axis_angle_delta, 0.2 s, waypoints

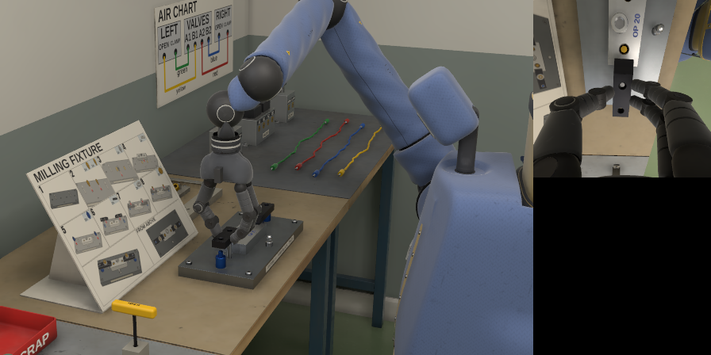R 537 185 93, -2 0 -100, -99 13 2, 24, tips 0 -24 176, 15 23 178, -15 22 178. Base. Camera 134 1724 766, 19 -92 -33, -98 -21 2

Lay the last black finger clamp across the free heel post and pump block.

position: 0.0 0.0 -1.3; gripper: 0.9; thumb: 0.0 2.2 -0.9; index: 0.0 -1.7 -0.6; middle: 0.0 -1.9 -0.7
base: 0.0 0.0 0.0
